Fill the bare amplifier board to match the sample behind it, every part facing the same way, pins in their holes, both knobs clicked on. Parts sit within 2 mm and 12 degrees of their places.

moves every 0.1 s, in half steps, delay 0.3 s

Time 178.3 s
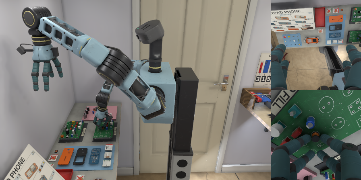C524 R438695544483598510440498420021t519481631i519517632m481513631r481487630e471609604 L419569428500600500504500600112t519566631i519434631m481434631r481566631e483550407

R501458587515554495500
R504470618520572493500
R502482637525582491500i500499500e535486531
R503494646526586489500e531488525
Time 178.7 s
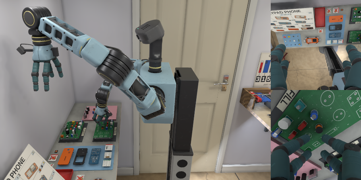C524 R439688550486598516430501429021t519482631i519519631m481518631r481482631e473607608 L419569428500600500504500600112t519566631i519434631m481434631r481566631e483550407

R503504646525586486500
R504518629521578485500
R505532604516566487500
R504544569510544491500
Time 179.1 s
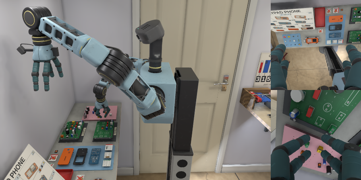C524 R439686572501595531407512466020t519482631i519518631m481518631r481482631e479605613 L419569429500600500504500600112t519566631i519434631m481434631r481566631e483550407

R502548538506526496500
R502540516
R502526505
hold
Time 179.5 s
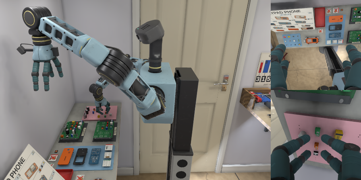C524 R440692585517593534402520495020t519482631i519518631m481518631r481482631e481607613 L419569429500600500504500600112t519566631i519434631m481434631r481566631e483550407

hold
R503502499
hold
hold
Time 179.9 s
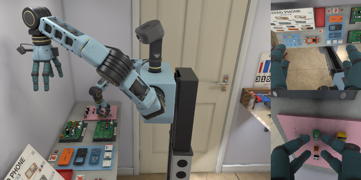C524 R440696586517592535402520497020t519482631i519518631m481518631r481482631e480609613 L419569429500600500504500600112t519566631i519434631m481434631r481566631e483550407

hold
R500500500t500505500i500496500m500496500r500506499
R500502500503500499500r500506499
Rr500505500
Rt500505500i500496500m500496500r500504500
Rt500505500i500496500m500496500r500504500
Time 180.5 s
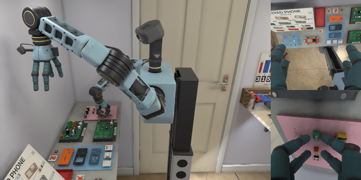C524 R440696586517592535402520497014t519485631i519515631m481515631r481485631e480609612 L419569429500600500504500600112t519566631i519434631m481434631r481566631e483550407

Rt500505500i500496500r500505500
Rt500499500i500496500m500496500
Ri500501500m500496500r500504500
Rt500499500r500505500
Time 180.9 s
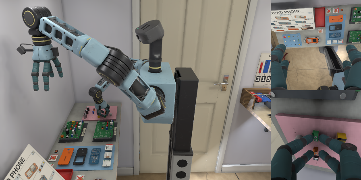C524 R440696586518592536402520497007t519489631i519512631m481512631r481489631e479609612 L419569429500600500504500600112t519566631i519434631m481434631r481566631e483550407

Rm500496501
Rm500496500
Rt500502499i500498499m500498499r500502499
R502494501t500505498i500493498m500494497r500507497
